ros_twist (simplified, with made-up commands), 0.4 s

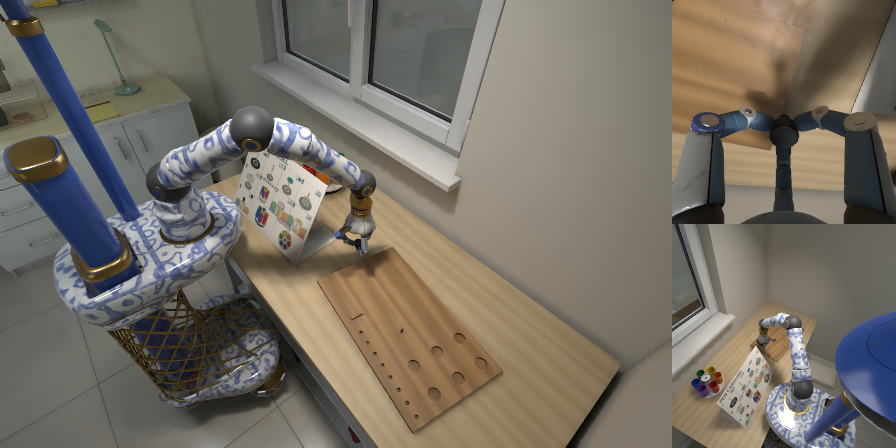R 464 -331 840, 0 -1 -100, 42 91 0, 24, tips 0 -20 132, 18 10 131, -17 9 132. Base. Camera -62 -865 1675, 45 55 -70, 78 -63 0

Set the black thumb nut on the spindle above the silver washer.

twist: {linear: {x: 0.095, y: 0.134, z: 0.032}, angular: {x: -0.01, y: 0.00, z: 0.73}}
gripper: {position: 0.009}
thumb: {thumb_x: 0.000, thumb_y: 0.000, thumb_z: 0.000}
index: {index_x: 0.000, index_y: 0.000, index_z: 0.000}
middle: {middle_x: 0.000, middle_y: 0.000, middle_z: 0.000}
cmd_vel: {linear: {x: 0.000, y: 0.000}, angular: {z: 0.000}}
